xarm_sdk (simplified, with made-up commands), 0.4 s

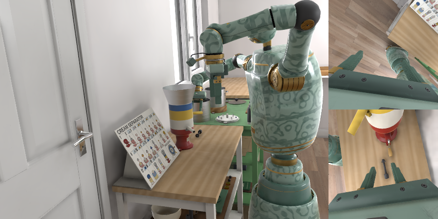R 392 -448 167, 15 46 -88, 95 -32 0, 44. L 390 380 424, 0 0 -100, 0 -100 0, 110. Base. Camera 554 1473 662, 2 -97 -24, -100 0 -8
right.set_servo_cartesian([391.9, -447.5, 167.0, -179.8, -28.9, 71.1])
right.set_gripper_position(336)
left.set_servo_cartesian([390.4, 380.3, 424.3, 180.0, -0.1, 0.1])
left.set_gripper_position(850)
base.move(0.0, 0.0, 0.0)

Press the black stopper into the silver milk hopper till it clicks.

right.set_servo_cartesian([373.9, -479.3, 77.3, -179.7, -36.1, 71.2])
left.set_servo_cartesian([390.4, 380.4, 424.2, 180.0, -0.1, 0.1])
base.move(0.0, -0.1, 0.0)
